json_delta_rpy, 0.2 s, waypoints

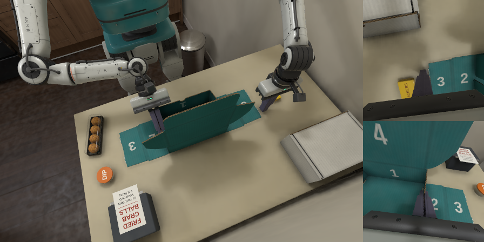R 531 -48 826, 71 1 -70, 1 -100 0, 2. L 552 356 819, 0 0 -100, 1 -100 0, 0. Camera 806 -36 1471, -43 10 -90, 33 94 -5

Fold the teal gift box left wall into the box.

{"right": {"position": {"x": 0.1, "y": -0.6, "z": -2.8}, "rotation": {"roll": -0.1, "pitch": 0.1, "yaw": -0.1}, "grip": 0.00}, "left": {"position": {"x": 0.6, "y": -3.9, "z": -6.6}, "rotation": {"roll": 0.0, "pitch": -0.2, "yaw": -0.1}}}
